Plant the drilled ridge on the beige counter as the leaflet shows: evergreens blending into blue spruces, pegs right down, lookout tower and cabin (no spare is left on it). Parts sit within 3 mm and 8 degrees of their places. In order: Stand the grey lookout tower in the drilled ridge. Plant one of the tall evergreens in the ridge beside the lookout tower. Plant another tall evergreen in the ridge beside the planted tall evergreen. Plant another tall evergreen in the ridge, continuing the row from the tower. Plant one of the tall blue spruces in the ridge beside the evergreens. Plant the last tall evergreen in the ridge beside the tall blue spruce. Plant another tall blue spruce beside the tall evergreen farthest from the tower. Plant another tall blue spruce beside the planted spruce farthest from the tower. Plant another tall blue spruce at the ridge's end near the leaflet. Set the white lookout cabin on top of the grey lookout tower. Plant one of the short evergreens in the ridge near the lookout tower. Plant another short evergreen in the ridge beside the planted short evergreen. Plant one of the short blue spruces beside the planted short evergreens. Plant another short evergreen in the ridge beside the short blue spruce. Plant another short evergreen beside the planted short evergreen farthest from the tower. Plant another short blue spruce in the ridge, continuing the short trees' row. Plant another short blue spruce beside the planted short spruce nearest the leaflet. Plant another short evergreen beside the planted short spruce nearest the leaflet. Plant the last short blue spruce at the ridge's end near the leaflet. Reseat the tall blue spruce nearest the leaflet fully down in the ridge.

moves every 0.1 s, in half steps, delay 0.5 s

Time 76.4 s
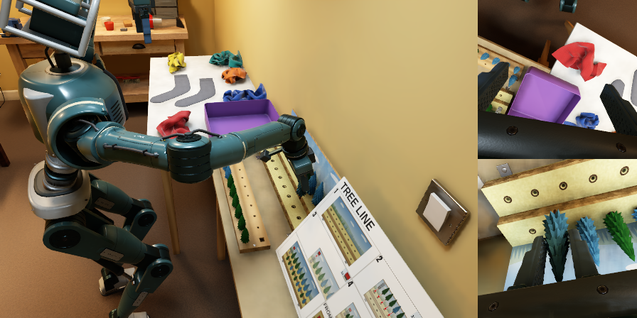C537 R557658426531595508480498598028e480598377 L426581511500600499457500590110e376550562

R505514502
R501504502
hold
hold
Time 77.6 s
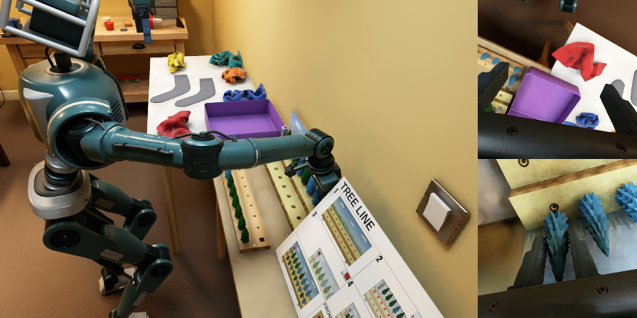C537 R570665420531595506482500598028e485603386 L426581512500600499457500590110e376550562

hold
R499502498498500501500
hold
hold
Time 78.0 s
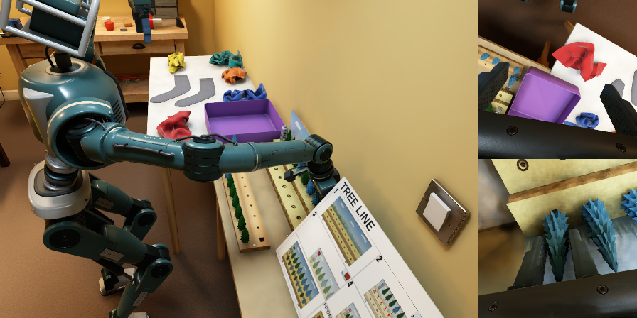C537 R570669420531595506482499598028e485605386 L426581512500600499457500590110e376550562

R501500497500500500508
hold
hold
hold
hold
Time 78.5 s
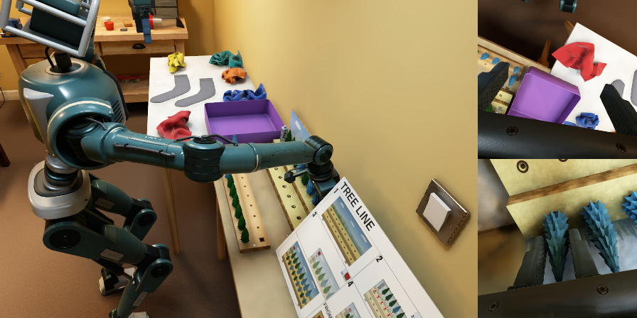C537 R570669420530595506482499598028e485605386 L426581512500600499457500590110e376550562

hold
R488486499
R479468497
R476438496
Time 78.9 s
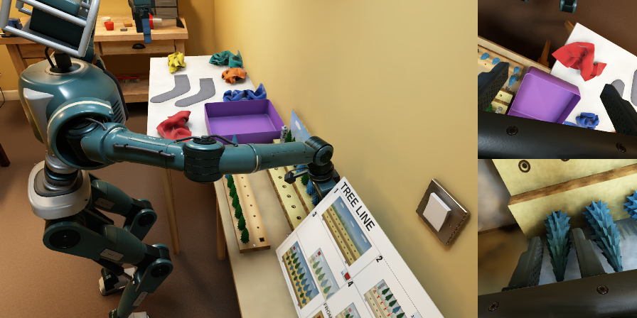C537 R570669420530595506482499598036e485605386 L426581512500600499457500590110e376550562

R479418497500500500497e485462478
R479416497500506500497e485460483
R474430493500512500500
R450456484500520500500
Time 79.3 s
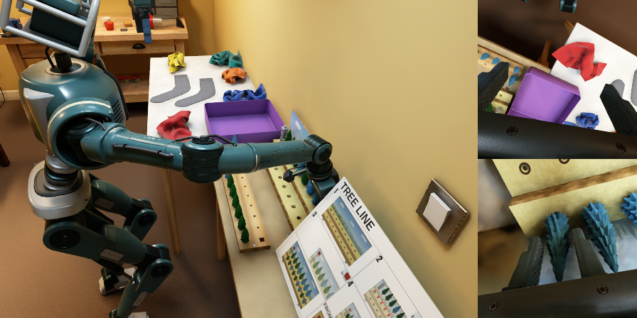C537 R568666419531595506482500598036e484603383 L426581512500600499457500590110e376550562

R424480477500528500500
R409502473499534498500
R404516472499536498500
R405524466500536500500
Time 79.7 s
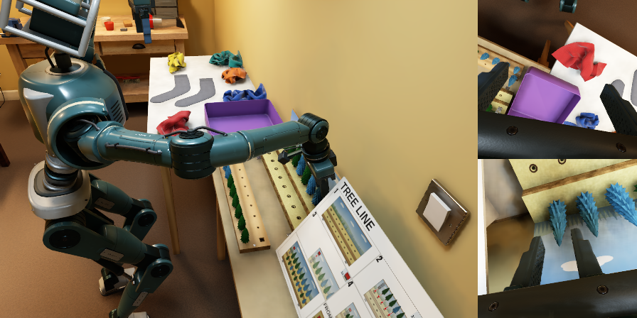C537 R563649418531595505486500599033e480595378 L426581512500600499457500590110e376550562

R411526459500536500500
R421528443498536501500
R433528428498536501500
R450526416500536500500
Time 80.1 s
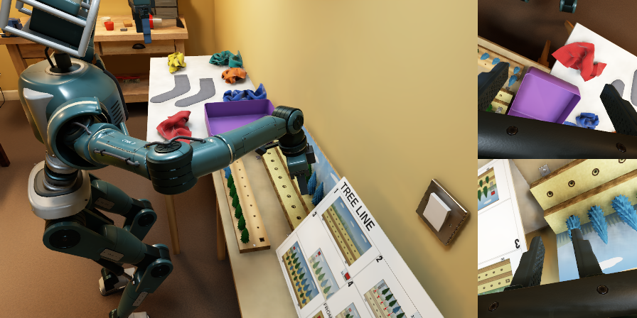C537 R544648412533594497510500599033e470597364 L426581512500600499457500590110e376550562

R466524408499536498500
R481520402497536499500
R493518399498536501500
R502516399500536500500
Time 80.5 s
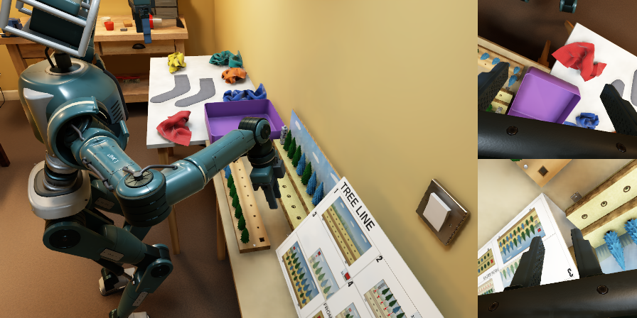C537 R527653400531594487537500593033e458605351 L426581512500600499457500590110e376550562

R508516398499536498500
R512518398496536497500
R512526403497534499500
R512536407499534498500e493510499
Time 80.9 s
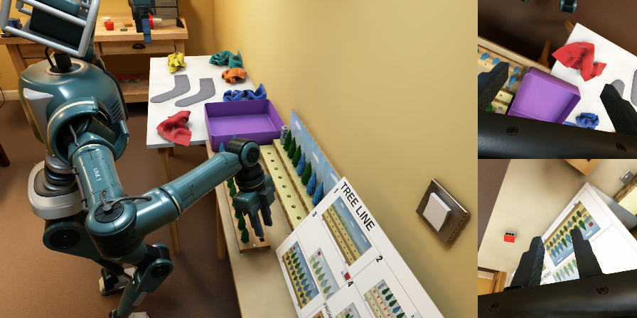C537 R522657379527594479561500580033e447614344 L426581512500600499457500590110e376550562

R511546412499532498500e497508499
R509558431499520498500
R504566454
R504552476
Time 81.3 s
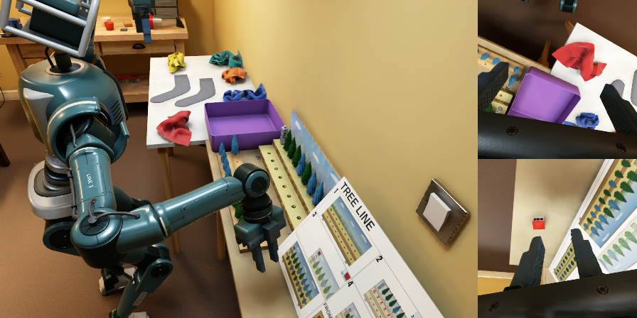C537 R524662357522593472580500560033e443617342 L426581512500600499457500590110e376550562

R502534490
R499516498
hold
R501500502
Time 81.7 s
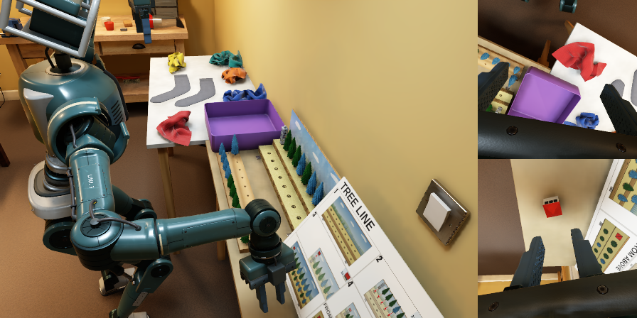C537 R526674341517593469588499547033e443618342 L426581512500600499457500590110e376550562

hold
hold
hold
R500512500
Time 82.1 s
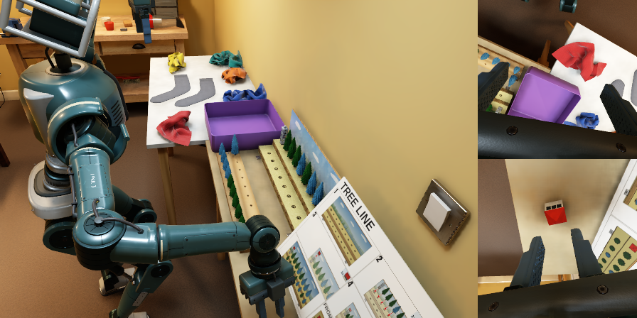C537 R526679340518593468588499547033e443618342 L426581512500600499457500590110e376550562

R502524499
R501536497498502501500
R501540497e514486502
R502536499e512486505
R500532500499500498497
R500522500
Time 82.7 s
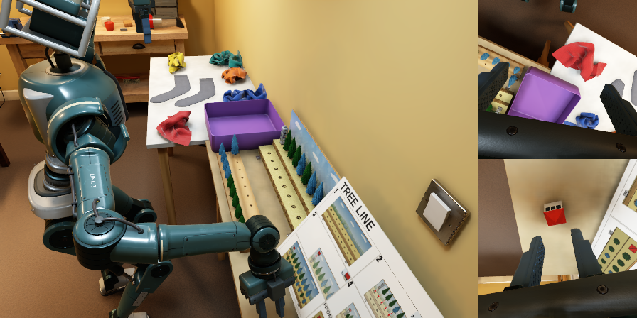C537 R526681340518593468588499547033e443617343 L426581512500600499457500590110e376550562

R500514500500500500497
R500506500500500500497
R500502500
R500500500502500499497
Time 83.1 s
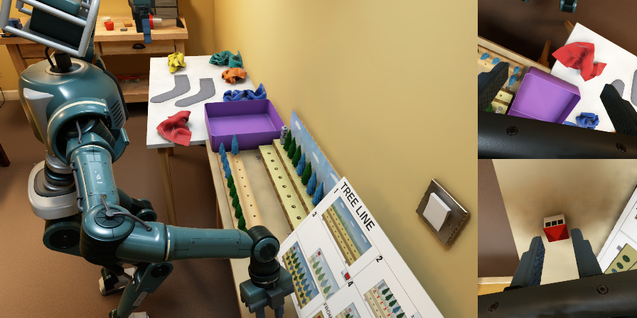C537 R526689340517593467589500546033e446615344 L426581511500600499457500590110e376550562

hold
R500500500500500500497
hold
hold
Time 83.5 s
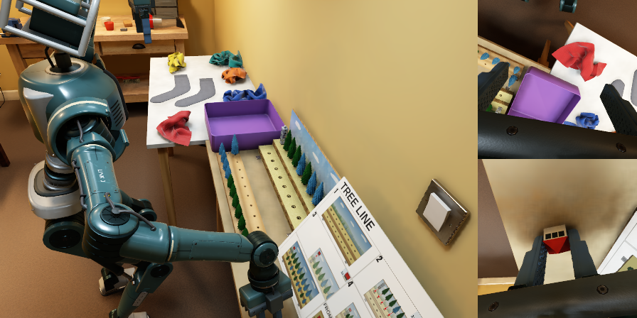C537 R526692340518593467589500546027e447615344 L426581512500600499457500590110e376550562

R498482501
R496462506
R486446527
R477438549
R481444574500494500500
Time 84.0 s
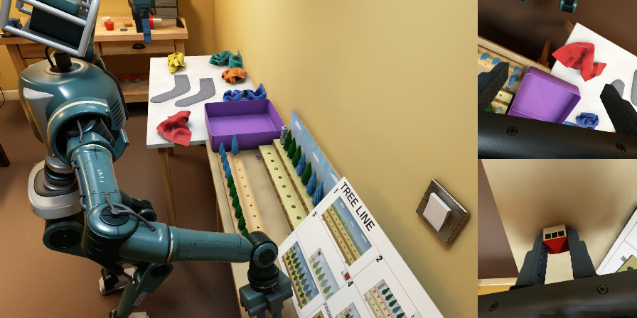C537 R527692340518593468589499546025e447615344 L426581512500600499457500590110e376550562

R490456589500486500500
R499466598501480502500
R507472601501476502500
R513476603500476500500
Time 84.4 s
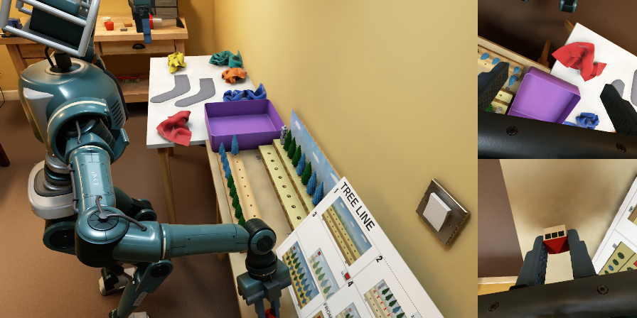C537 R524681345518593468588499547025e442616342 L426581511500600499457500590110e376550562

R513478603500476500500
R514480602500476500500
R516480601500476500500
R517480603500476500500
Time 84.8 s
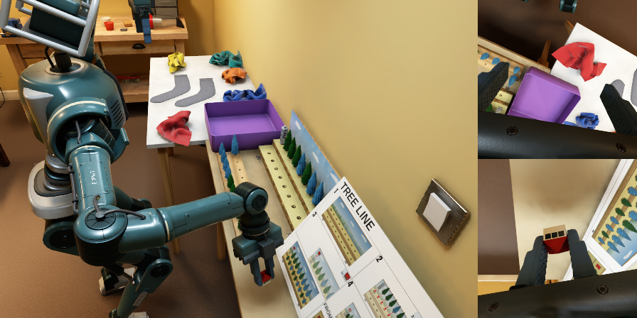C537 R523672366522593471581499559025e446614344 L426581512500600499457500590110e376550562

R517480603502476499500
R517480603503474501500e553474550
R519480602500474500500e551468553
R519482602500476500500
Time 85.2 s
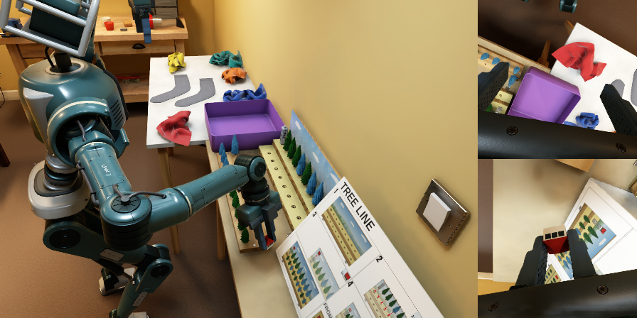C537 R526668389528593475569499573025e457610350 L426581511500600500457500590110e376550562

R519482602500476500500
R519482602502476499500
R519482602502476499500
R519484602500474500500
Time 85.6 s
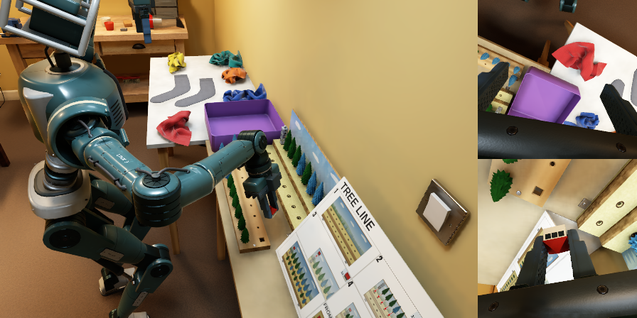C537 R530663412532593481554499584025e469605361 L426581511500600500457500590110e376550562

R521484601500474500500
R521482601502476499500
R520482604502476499500
R520486604500476500500e520488582
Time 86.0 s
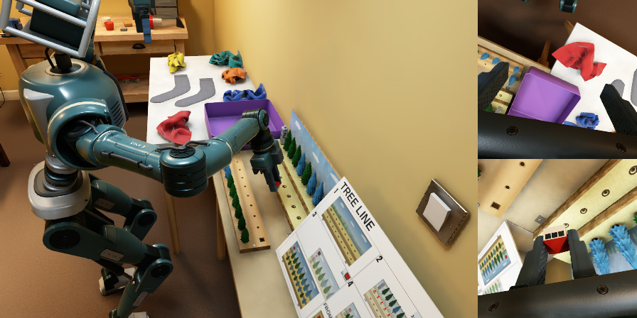C537 R534659435535593487538499593025e479600376 L426581511500600500457500590110e376550562

R520486604502476499500e515490582
R520486604501474497500
R519486602499474498500
R520488604500476500500
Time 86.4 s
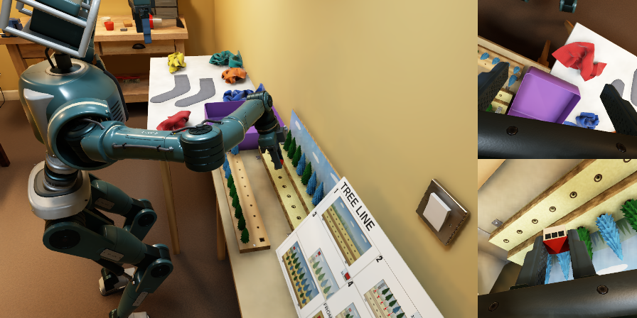C537 R538656458536593494519499598025e486598393 L426581511500600500457500590110e376550562

R520490604502476499500
R520494604501476497500
R519494602501476497500
R516502588
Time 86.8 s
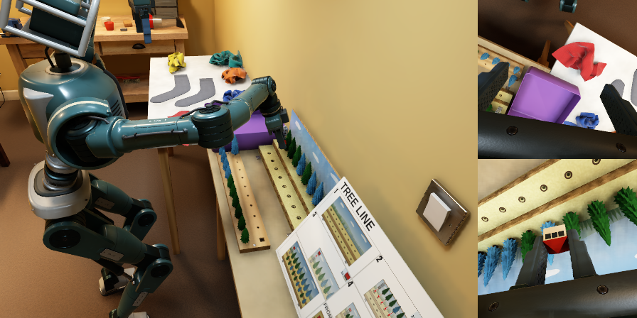C537 R542653481537593501500499600025e489597412 L426581511500600500457500590110e376550562

R516506573502496499500
R511512555
R506518530
R503518512499500498500
